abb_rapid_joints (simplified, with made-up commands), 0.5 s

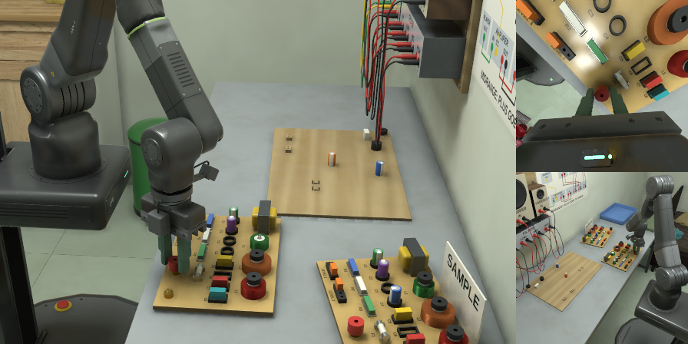R joints 40 43 98 0 39 -96, 357 -334 38, 0 0 -100, 83 -55 0, 31. Torso joints 405. Base. Camera 565 -1333 735, -6 89 -46, 100 7 1
MoveAbsJ [39.9,42.9,98.4,-0.1,38.9,-96.4], v10, fine, tool0;
g_MoveTo 30.5;
Set_torso [404.9];
Set_base [0.0,0.0,0.0];

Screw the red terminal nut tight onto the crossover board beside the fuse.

MoveAbsJ [40.0,42.9,98.4,0.1,39.0,-158.1], v10, fine, tool0;
Set_base [-0.1,0.0,0.0];
